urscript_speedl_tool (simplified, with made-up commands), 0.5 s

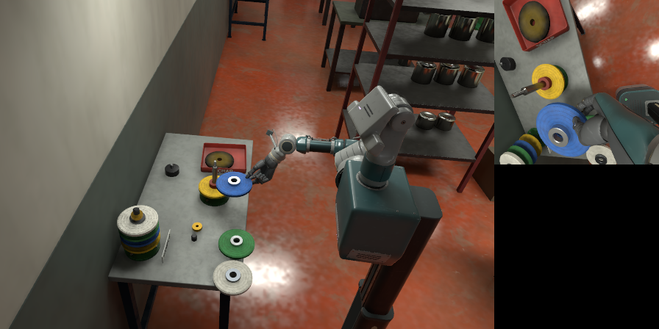R 65 1035 1196, -85 32 -42, 18 93 33, 7, tips 20 57 115, 22 82 127, 3 77 127, -10 40 66, -22 39 60. Base. Camera 1246, 4 63 78, 100 -6 0

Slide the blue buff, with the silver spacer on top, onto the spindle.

speedl(in_tool([0.192, -0.049, 0.014, 0.02, -0.03, -0.01]), a=5)
rq_move(255)
set_thumb([0.000, 0.000, 0.000])
set_index([0.000, 0.000, 0.000])
set_middle([0.000, 0.000, 0.000])
set_ring([0.000, 0.000, 0.000])
set_little([0.000, 0.000, 0.000])
set_base([0.000, 0.000, 0.000])
